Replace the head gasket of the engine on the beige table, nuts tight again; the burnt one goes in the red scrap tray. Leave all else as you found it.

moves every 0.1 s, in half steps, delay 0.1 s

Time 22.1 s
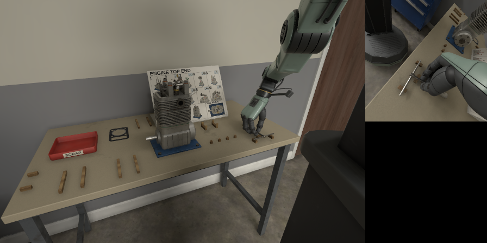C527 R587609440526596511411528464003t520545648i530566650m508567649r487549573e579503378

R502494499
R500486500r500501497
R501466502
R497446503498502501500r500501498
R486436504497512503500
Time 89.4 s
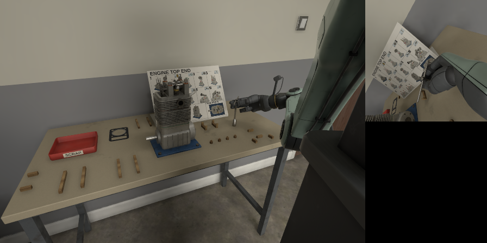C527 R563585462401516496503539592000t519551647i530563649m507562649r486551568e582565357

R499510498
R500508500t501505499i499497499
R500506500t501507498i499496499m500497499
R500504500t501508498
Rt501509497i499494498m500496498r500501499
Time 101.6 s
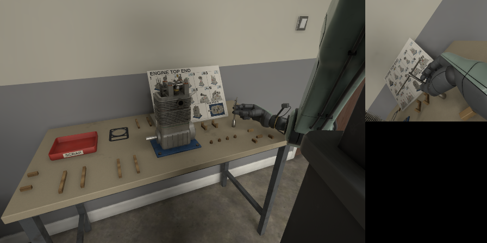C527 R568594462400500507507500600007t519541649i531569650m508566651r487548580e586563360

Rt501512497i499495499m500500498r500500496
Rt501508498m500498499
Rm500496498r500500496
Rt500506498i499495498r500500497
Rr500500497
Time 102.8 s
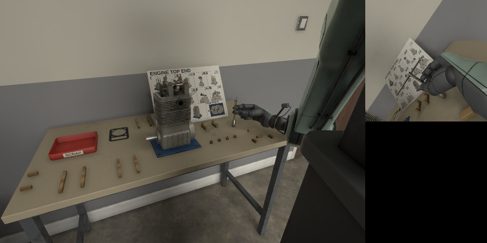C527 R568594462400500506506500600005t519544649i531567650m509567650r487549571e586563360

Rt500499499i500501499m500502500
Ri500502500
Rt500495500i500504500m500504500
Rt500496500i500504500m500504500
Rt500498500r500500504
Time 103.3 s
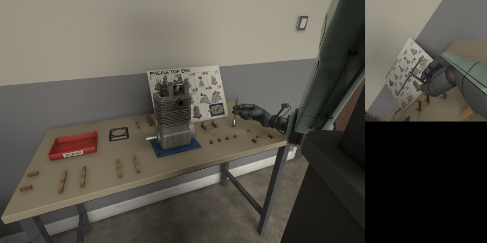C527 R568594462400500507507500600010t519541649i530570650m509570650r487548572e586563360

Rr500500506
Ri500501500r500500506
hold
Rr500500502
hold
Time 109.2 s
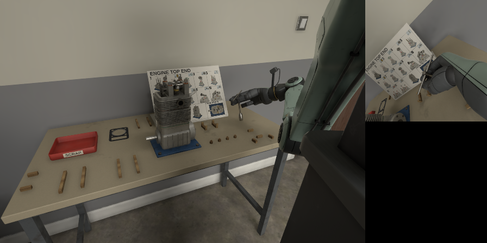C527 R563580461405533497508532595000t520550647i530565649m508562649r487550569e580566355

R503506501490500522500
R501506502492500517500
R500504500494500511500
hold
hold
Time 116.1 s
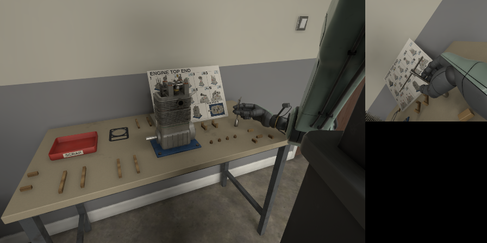C527 R569594463400500506506500600019t519537649i531575650m508575650r487548580e587562362

hold
R503500501
R500500500
hold
hold
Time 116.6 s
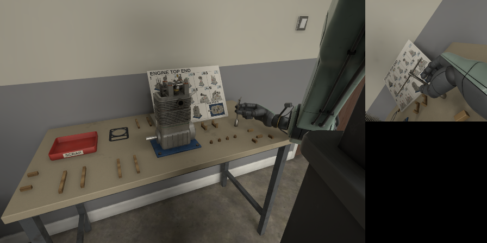C527 R572593463400500506506500600019t519537649i531575650m508575650r487548580e589560363

Rt500505500i500495500m500497500
Rt500507500i500494500m500495500
Ri499493500m500495500
Rt500506500i499493500m500495500
Rt500505500i500493500m500495500
Rt500500499i500498499m500495500
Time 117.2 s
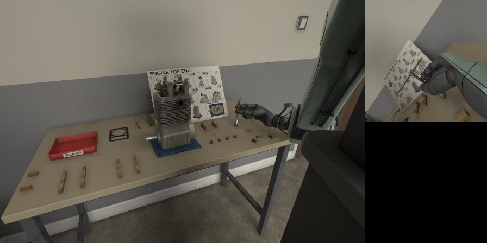C527 R572593463400500506506500600006t520544649i531569651m508570650r487548580e589561363

Rt500503499i500497499m500499500
Rt500509497i499495498m500499499r500500499
Rt501512497i499494498m500498498r500500496
Rt501510497
Rr500500496
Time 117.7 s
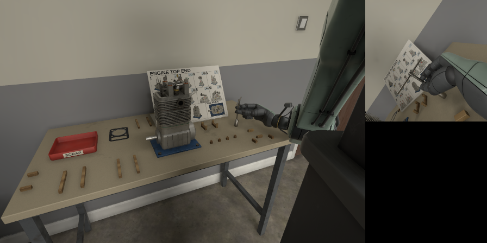C527 R572593463400500506506500600004t519544649i531567651m508568650r487548578e589561363

Rr500500497
Rm499497499r500500497
Rt501509498r500500497
hold
Rr500501497
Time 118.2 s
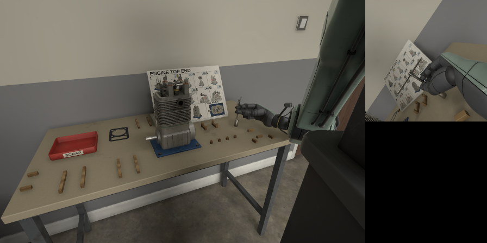C527 R572593463400500506506500600004t520545649i531566651m508568650r487548573e589561363

hold
hold
Rr500502499
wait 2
Rt500505499i499497499m500499499
Rt500501500i500499500m500499500r500499500
Rt500499500i500501500m500501500
hold
Rt500499500i500501500m500501500
Rt500499500i500501500m500502500
Rt500495500i500506500m500505500r500500501
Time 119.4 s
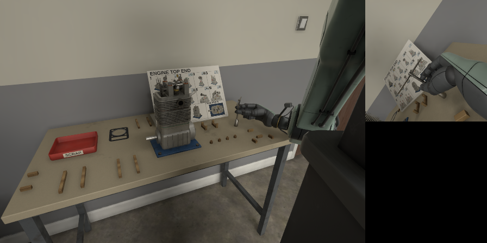C527 R572593463400500506506500600007t519543650i532568651m508569650r487550569e589561363

Rt500495499i499506499m500506500r500499505
Rm500503500r500499507
Rt500499499r500499507
Rr500499505
Ri500499500
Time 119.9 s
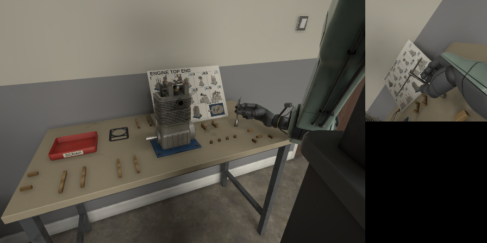C527 R572593463400500506506500600017t519538649i531574650m508574650r487549575e589561363

Rr500500502
R503500501
hold
R501500502
hold
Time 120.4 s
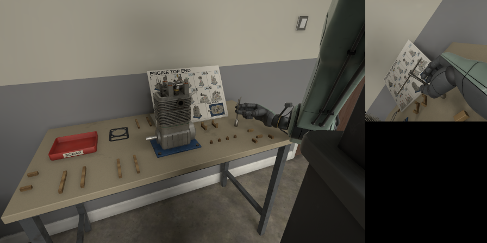C527 R572593464400500506506500600016t519538648i531573650m508574650r487549579e589560363

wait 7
Rt500503500i500497500m500496500
Rt500504500i500495500m500495500
Rt500504500i500495500m500495500
Rt500504500i500495500m500495500
Rt500504500i500495500m500495500
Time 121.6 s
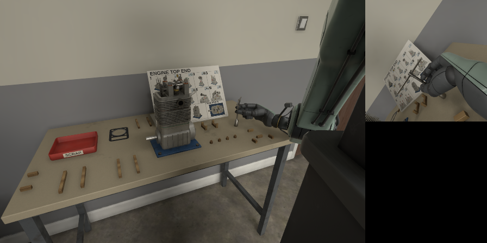C527 R572594464400500506506500600008t519542649i531569650m508569650r487549579e589560363

Rt500499500i500494500m500495500
Rt500503499i500499499m500499499
Rt501508498i499498499m500498498r500500497
Rr500500496
Rt501508498i499497499m500497499
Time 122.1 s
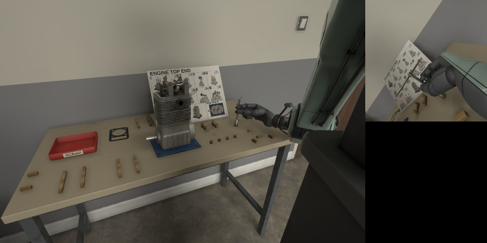C527 R572594464400500506506500600005t520543649i531567650m508567650r487549578e589560363

Ri499496498m500496498r500500497
Rr500500497
Rr500500497
Rr500501497
hold
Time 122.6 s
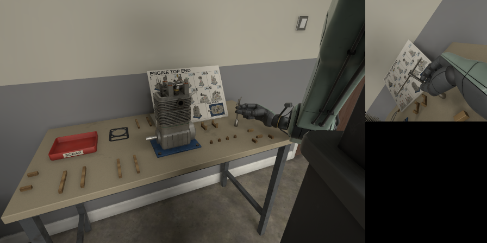C527 R572594464400500506506500600004t520543649i531566650m509566650r487549573e589560363

Rr500501498
hold
Rr500501498
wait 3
R500496500t501511497i499495499m499495498
R500492500t501516495i499492498m499493497
R500488500r500501499
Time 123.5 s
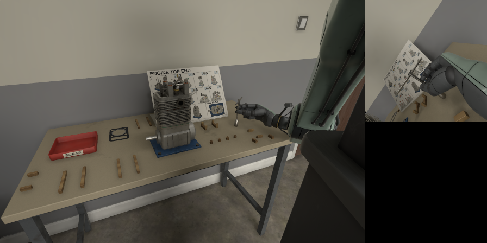C527 R572593464400500506506500600004t520543649i531566650m508566650r487551569e589560363

R500480500m499492497
R499466498
R500452500
R500446500
R500446500
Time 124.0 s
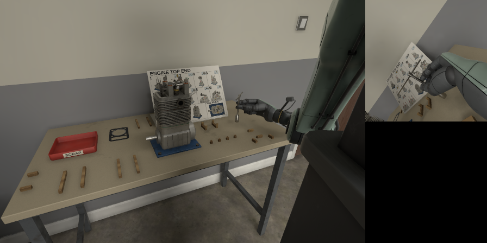C527 R572586464400500506506500600003t519544649i531565650m508566650r487552568e587563359

R500454500
R500466500
R500480500t502516494r500500499
hold
hold
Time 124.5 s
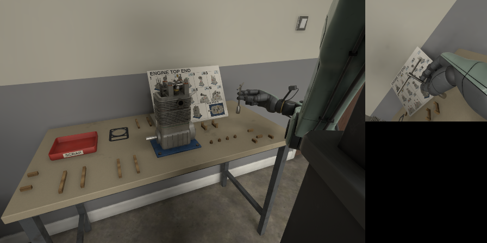C527 R572575464400500506506500600003t519544649i531565650m508566650r487552568e585564357

hold
R500496500
R500490500e500490500
R500480500e500478500
R500470500e500468500
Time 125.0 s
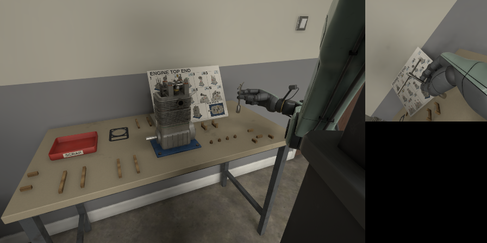C527 R572574464400500506506500600003t519544648i531565650m508566650r487552567e585564357

R500462500e500462500
R500452500e499460498
R499448498e499460498
R499454498e499460498
R500460500e500460500
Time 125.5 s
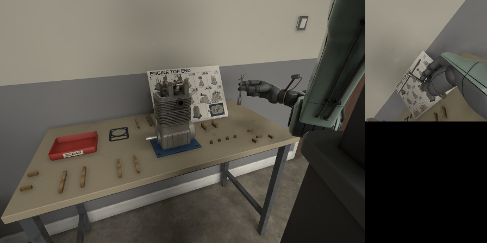C527 R572562464400500506506500600003t519544648i531565650m508566650r487552567e585553356

R500460500e501460502
R500458500e500460500
R500458500e500460500
R500462500e500460500
R500460500e500460500
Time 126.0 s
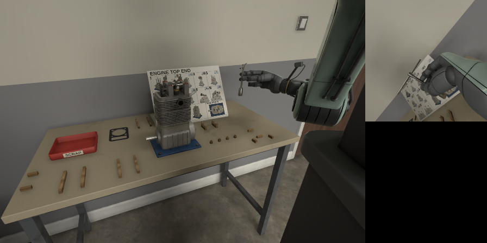C527 R572551464400500506506500600003t519544648i531565650m508566650r487552567e585542356

R500460500e500460500
R500460500e500460500
R500460500t503516495i498492497e500460500
R500458500e500460500
R500460500e500460500
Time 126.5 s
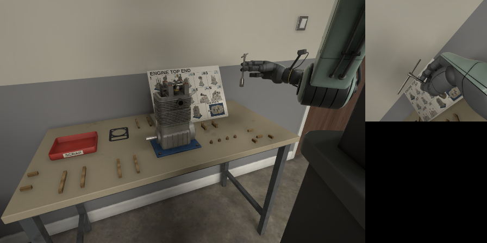C527 R572539464400500506506500600003t519544648i531565650m508566650r487552567e585531356

R500462500e500460500
R500462500e500460500
R500460500e500460500
R499460498e500460500
R499462498e500460500
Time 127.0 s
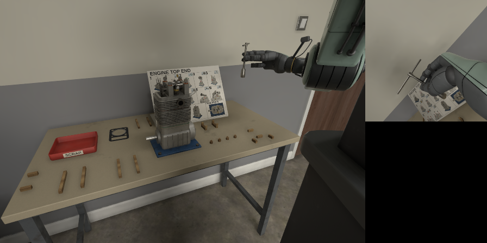C527 R572528464400500506506500600003t519544649i531565650m508566650r487552567e585520356

R500468500e501460502
R500476500e501466502
R500488500e501480502
hold
hold
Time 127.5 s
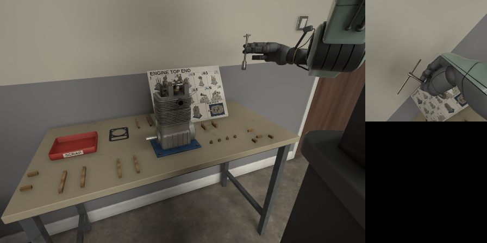C527 R572521464400500506506500600003t519544649i531565650m508566650r487552567e585510357

hold
hold
R477496501497494499500
R451496502496486500500
R422494501493478499500
R402494499489472496500
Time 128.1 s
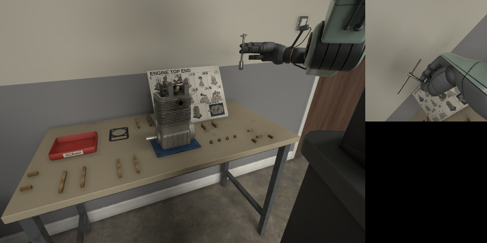C527 R568521464400500503503501600003t519544649i531565650m508566650r487552567e584510358

R394494496489468494500
R393494490489468496500
R394494487487470495500
R396496482486470493500
R396494476488470492500
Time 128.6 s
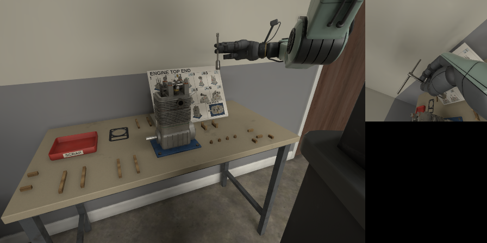C527 R538520461404503472473513595003t519544649i531565650m508566650r487552567e577508366

R397494473490470491500
R397496469489470490500
R400496465487470490500
R403494462489470490500
R408496459488472488500
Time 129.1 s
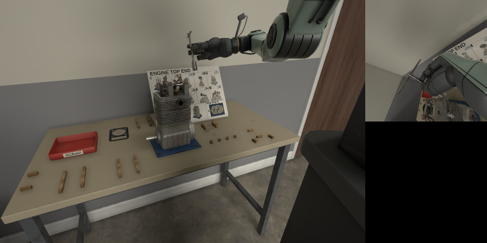C527 R509519451417505445448527581003t519544649i531565650m508566650r487552567e567505372

R426502465491478489500
R447508473494484492500
R474512485
R494512496
R502506499500500500500
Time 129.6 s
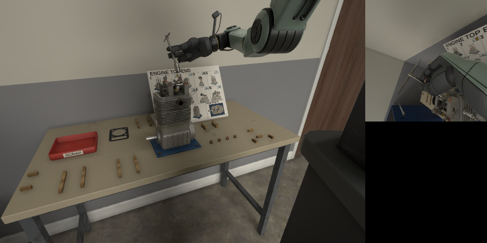C527 R492520442429507430437537568003t519544649i531565650m508566650r487552567e559503375

hold
R500500500
hold
hold
hold
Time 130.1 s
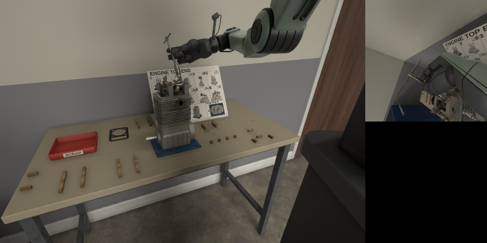C527 R492521442429507430437538568003t519544649i531565650m508566650r487552567e559503375

hold
hold
hold
R500504500
R500508500498498501500
R500510500
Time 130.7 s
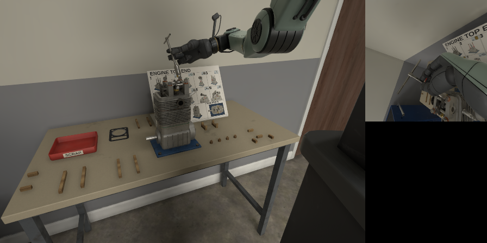C527 R492522442429507430437538568003t519544649i531565650m508566650r487552567e559503376

R501510502
R504506498
R507500495
R508500492
R508500492500498500500
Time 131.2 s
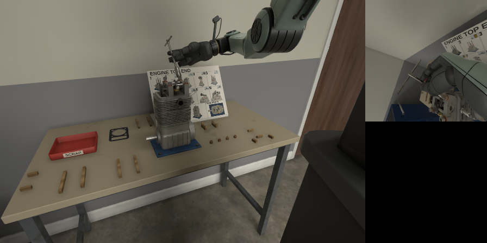C527 R493524442430506429436538567003t519544649i531565650m508566650r487552567e559503376

R504500494496486502500
R500500496492476506500
R499500498493480505500
hold
R504500498504506498500
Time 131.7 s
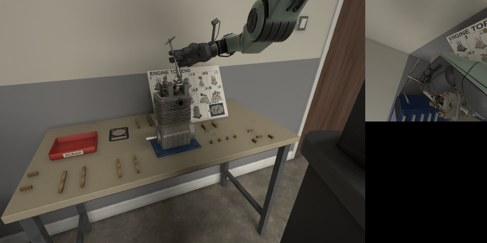C527 R494524440439501421427538556003t519543649i531565650m508566650r487552567e558497384

R508496494507518497500
R511496495509526496500
R511496495510528498500
R509498496510526498500
R507498497509520500500
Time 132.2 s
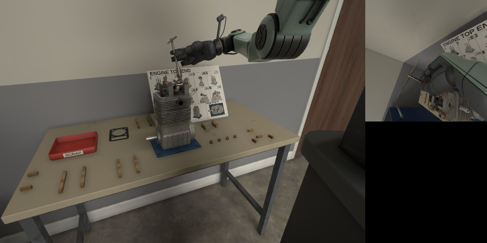C527 R495523440425509434441535573003t519544649i531565650m508567651r487552567e561506371

R507498497507508506500
R505500496504494509500
R501502497500480511500
R499502498499474512500
R497500499499472512500
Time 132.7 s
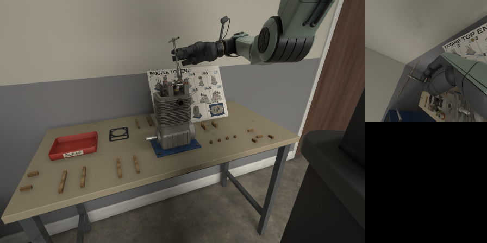C527 R497523439425507434438528573003t519544649i531565650m508567651r487552567e562507368

R498500496500472511500
R502498495505480511500
R507498495507492512500
R510498493508506508500
R512498493508522503500
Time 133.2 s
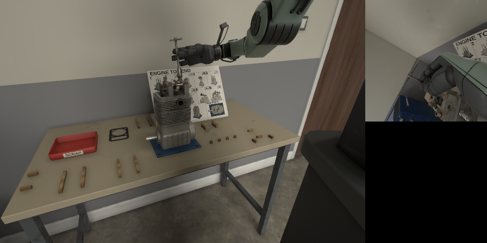C527 R497523438439501421422518560003t519544649i531565650m508566650r487552567e560498382

R512498493508530503500
R509498492506532504500
R509498492506528504500
R508500492508516508500
R507500495507502512500
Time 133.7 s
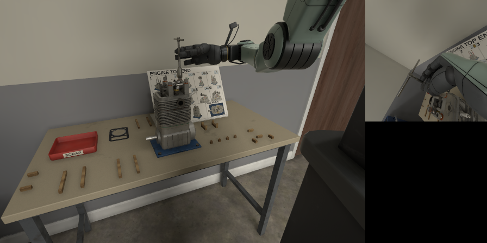C527 R500522436420505440440509580003t519544649i531565650m508567651r487552567e563511363

R502502499505484511500
R499502503504474509500
R497502503502480505500
hold
R499502498
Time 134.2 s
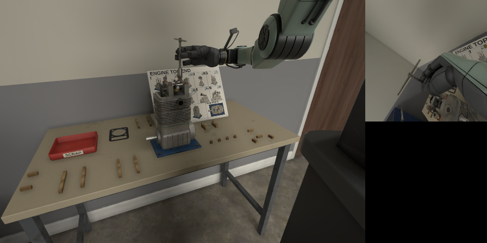C527 R500523436428501430430501572003t519544649i531565650m508566650r487552567e563506371

R500502500
hold
R499500503
hold
hold
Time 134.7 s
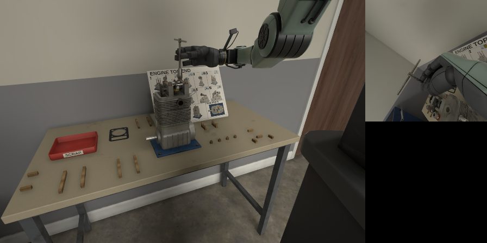C527 R500523436429501430430501571003t519544649i531565650m508566650r487552567e563505372

Rt502512496i499494498m500494497
Rt501504499i500498499m500498499
R500500500t500499500i500501500m500501500
hold
Ri500501500m500501500
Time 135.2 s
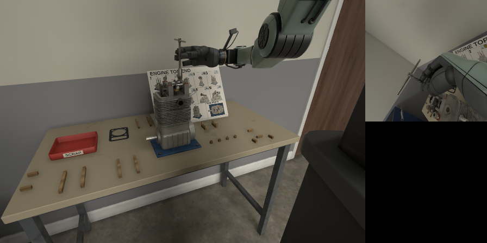C527 R500523436429501430430501571006t519542649i531566650m508567651r487552567e563506372

Rt500499500i500501500m500501500
Rt500497500i500503500m500503500
Rt500493500i499508500m500507500r500499503
Rt500491500i500511500m500510500r500499506
Rt500490500i500512500m500511500r500499507
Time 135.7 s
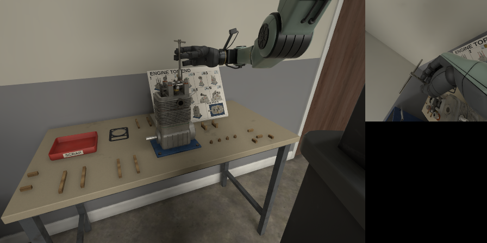C527 R500523436429501430430501571013t519539649i531570650m508571651r487551568e563505372

Rt500490500i500511500m500511500r500499507
Rt501490500i500511500m500511500r500499506
Rt501489500i500511500m500511500r500498505
Rt500489500i500511500m500511500
Rt500488500i500511500m500511500
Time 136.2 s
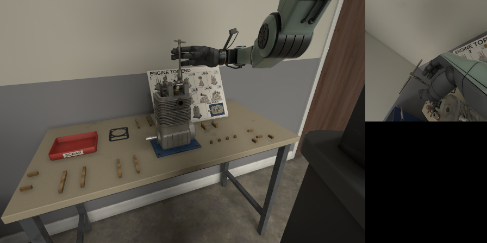C527 R500523436429501430430501571046t520523649i531588650m508588651r487549579e563505372

Rt500491500i500509500m500509499
Rt500495500
Rt500499500
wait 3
R503500501
R507500506
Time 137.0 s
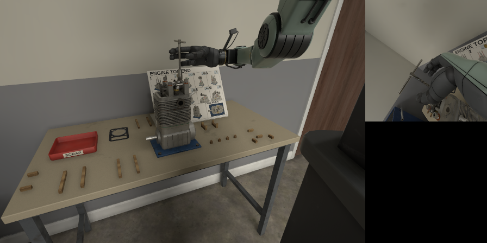C527 R500523436429501430430501571070t519512649i531601650m508601650r487548580e563506372

R518498516502504495500
R529494527503508488500
R542486536508512479500
R546478541510514472500
R531476526509516470500
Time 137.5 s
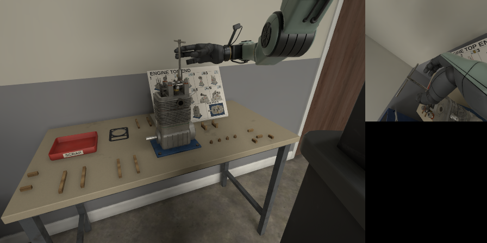C527 R505523441426507433433504574070t519512649i531601650m508601650r487548580e566505373

R510474507510516472500
R498472496510516472500
R498472495510514472500
R498472496511516471500
R499468498512518467500
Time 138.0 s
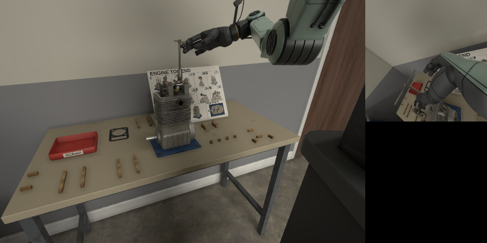C527 R510517446423535447448514584070t519512649i531601650m508601650r487548580e566509365

R498464496513520464500
R495462493514522461500
R491464489514522457500
R485468485516522456500
R481472482514522457500
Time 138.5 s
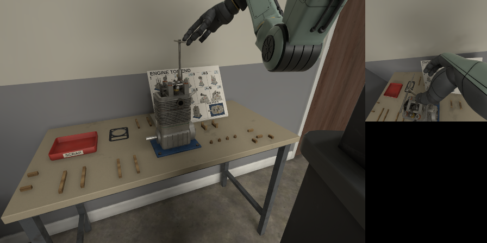C527 R510509445432566468472517595070t519512649i531601650m508601650r487548580e561511361

R477480477513522459500
R473488473512520462500
R469492470512518462500
R470496472512518462500
R471502473510518463500
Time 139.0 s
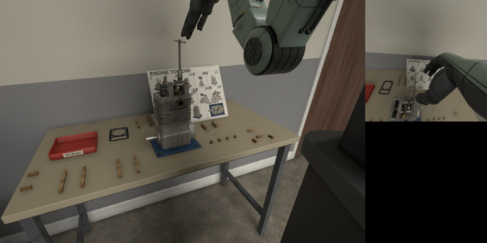C527 R505504440462592493502508600070t519512649i531601650m508601650r487548580e549512357

R472508475510518463500
R473512479510518463500
R481526486509518466500
R489536494509514470500
R495526498
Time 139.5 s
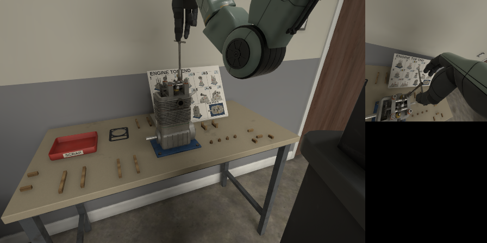C527 R500506434495600508521493598070t519512649i531601650m508601650r487548580e538512351

R499508498500502496500
hold
hold
R501502502500472500500
R499500503500444500500
